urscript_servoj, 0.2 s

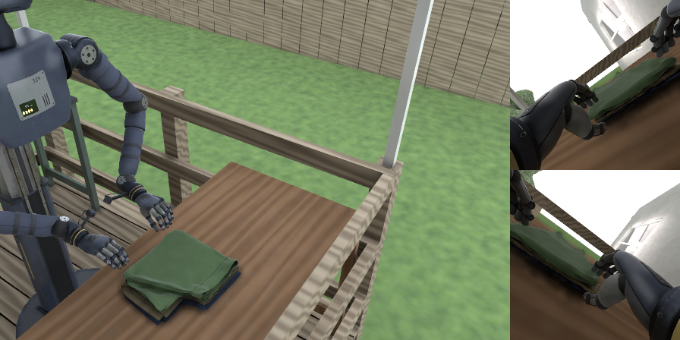R joints -8 16 -54 82 -93 -46 113, 403 -39 72, 64 9 -77, 76 7 64, 46, tips 15 17 124, 21 77 125, 4 78 126, -13 78 122, -28 80 109. L joints 4 39 -71 88 -84 -53 129, 403 158 72, 63 -14 -76, -75 12 -65, 45, tips 15 -17 124, 21 -77 125, 4 -77 125, -13 -78 122, -28 -80 109. Torso joints 903. Base. Camera 1322 -720 1224, -42 69 -59, 85 53 2
servoj([-0.1333, 0.2708, -0.9356, 1.4337, -1.6151, -0.8027, 1.9797]) # right
rq_move(133) # right
set_thumb([0.015, 0.017, 0.124]) # right
set_index([0.021, 0.077, 0.125]) # right
set_middle([0.004, 0.078, 0.126]) # right
set_ring([-0.013, 0.078, 0.122]) # right
set_little([-0.028, 0.080, 0.109]) # right
servoj([0.0615, 0.6825, -1.2454, 1.5304, -1.4737, -0.9187, 2.2560]) # left
rq_move(135) # left
set_thumb([0.015, -0.017, 0.124]) # left
set_index([0.021, -0.077, 0.125]) # left
set_middle([0.004, -0.077, 0.125]) # left
set_ring([-0.013, -0.078, 0.122]) # left
set_little([-0.028, -0.080, 0.109]) # left
set_torso([0.903])
set_base([0.000, 0.000, 0.0000])

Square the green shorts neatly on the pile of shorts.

servoj([-0.1524, 0.2803, -0.9314, 1.4729, -1.6050, -0.8047, 1.9512]) # right
set_thumb([0.015, 0.016, 0.124]) # right
set_index([0.021, 0.078, 0.125]) # right
set_middle([0.004, 0.078, 0.125]) # right
servoj([0.0472, 0.7023, -1.2411, 1.5721, -1.4636, -0.9254, 2.2332]) # left
rq_move(134) # left
set_little([-0.028, -0.079, 0.109]) # left
set_base([0.000, 0.000, -0.0001])
